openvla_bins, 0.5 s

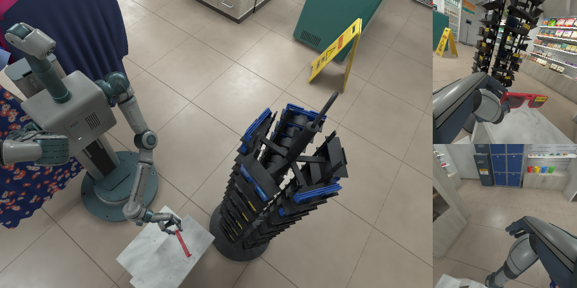R -735 228 667, 52 61 60, -65 73 -19, 93, tips 15 -10 122, 21 103 119, 4 105 123, -13 105 119, -28 101 98. L -202 426 1230, 48 86 14, -83 50 -22, 19, tips 16 -47 117, 22 -83 123, 4 -79 125, -8 -25 77, -19 -28 73. Camera 1857, 7 -50 -87

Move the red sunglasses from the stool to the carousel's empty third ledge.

128 128 128 128 128 128 255 128 128 128 128 128 128 128 128 128 128 128 128 128 128 128 133 118 124 125 139 138 13 128 128 128 128 128 128 128 128 128 128 128 128 128 128 128
